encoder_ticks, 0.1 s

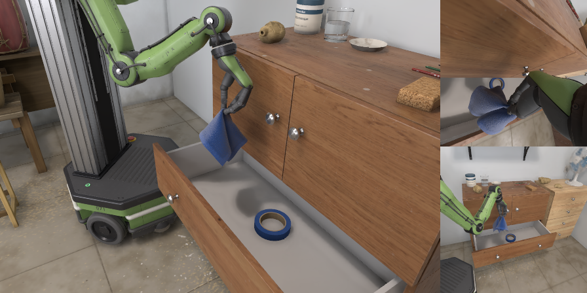R joints 21 11 104 -105 -10, 506 -261 379, -30 -25 -92, 95 1 -31, 0, tips 15 36 125, 21 50 126, 4 50 125, -12 47 122. Torso joints 522. Camera 683 -1045 759, -21 82 -53, 97 25 0
2287,2176,3232,852,1938,0,15,36,125,21,50,126,4,50,125,-12,47,122,522

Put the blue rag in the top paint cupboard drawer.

2264,2154,3142,905,1920,0,21,77,103,18,25,113,5,39,119,-12,47,122,522
